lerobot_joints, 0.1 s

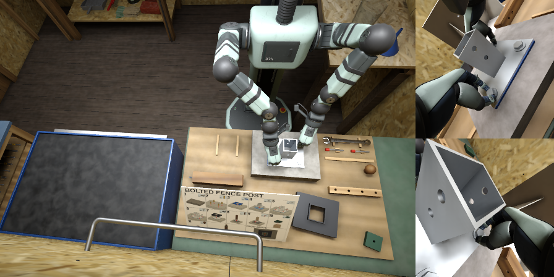R joints 116 5 49 95 38 12 -18, 552 6 92, 1 0 -100, 95 30 1, 4, tips 7 27 104, 14 50 105, 6 37 54, -9 35 49. L joints 138 8 16 129 9 26 -13, 458 127 92, 1 0 -100, -96 27 -1, 4, tips 14 -28 104, 14 -52 104, 5 -38 53, -8 -36 47. Torso joints 708. Base. Camera 889 -161 1136, -38 -12 -92, -10 99 -9
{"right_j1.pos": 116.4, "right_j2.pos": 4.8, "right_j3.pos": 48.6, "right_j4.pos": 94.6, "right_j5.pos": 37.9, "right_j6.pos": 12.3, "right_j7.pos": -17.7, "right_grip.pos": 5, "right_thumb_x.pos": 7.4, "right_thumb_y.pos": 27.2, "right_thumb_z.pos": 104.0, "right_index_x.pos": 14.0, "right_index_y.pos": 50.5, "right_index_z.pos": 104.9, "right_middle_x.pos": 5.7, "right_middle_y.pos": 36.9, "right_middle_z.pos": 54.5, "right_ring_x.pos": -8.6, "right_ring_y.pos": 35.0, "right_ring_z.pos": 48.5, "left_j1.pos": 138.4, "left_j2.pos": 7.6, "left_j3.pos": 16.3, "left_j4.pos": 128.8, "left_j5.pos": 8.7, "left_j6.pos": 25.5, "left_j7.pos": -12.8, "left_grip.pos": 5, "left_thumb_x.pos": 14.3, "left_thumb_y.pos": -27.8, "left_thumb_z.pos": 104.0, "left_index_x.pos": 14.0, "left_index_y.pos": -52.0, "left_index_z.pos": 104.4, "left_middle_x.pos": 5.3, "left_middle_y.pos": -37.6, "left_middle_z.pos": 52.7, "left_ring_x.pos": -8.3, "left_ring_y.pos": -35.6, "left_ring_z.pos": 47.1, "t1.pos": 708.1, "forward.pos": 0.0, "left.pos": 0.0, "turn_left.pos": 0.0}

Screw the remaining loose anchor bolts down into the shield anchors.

{"right_j1.pos": 116.3, "right_j2.pos": 4.4, "right_j3.pos": 48.5, "right_j4.pos": 94.3, "right_j5.pos": 38.2, "right_j6.pos": 12.2, "right_j7.pos": -17.7, "right_grip.pos": 0, "right_thumb_x.pos": 17.5, "right_thumb_y.pos": 45.1, "right_thumb_z.pos": 98.2, "right_index_x.pos": 15.3, "right_index_y.pos": 37.6, "right_index_z.pos": 100.0, "right_middle_x.pos": 5.7, "right_middle_y.pos": 37.6, "right_middle_z.pos": 53.4, "right_ring_x.pos": -8.6, "right_ring_y.pos": 35.3, "right_ring_z.pos": 47.7, "left_j1.pos": 138.3, "left_j2.pos": 7.9, "left_j3.pos": 16.0, "left_j4.pos": 128.6, "left_j5.pos": 8.3, "left_j6.pos": 25.2, "left_j7.pos": -13.7, "left_grip.pos": 0, "left_thumb_x.pos": 13.1, "left_thumb_y.pos": -42.8, "left_thumb_z.pos": 99.0, "left_index_x.pos": 15.7, "left_index_y.pos": -38.4, "left_index_z.pos": 99.4, "left_middle_x.pos": 5.3, "left_middle_y.pos": -37.6, "left_middle_z.pos": 52.6, "left_ring_x.pos": -8.2, "left_ring_y.pos": -35.4, "left_ring_z.pos": 47.2, "t1.pos": 707.9, "forward.pos": 0.0, "left.pos": 0.0, "turn_left.pos": 0.0}
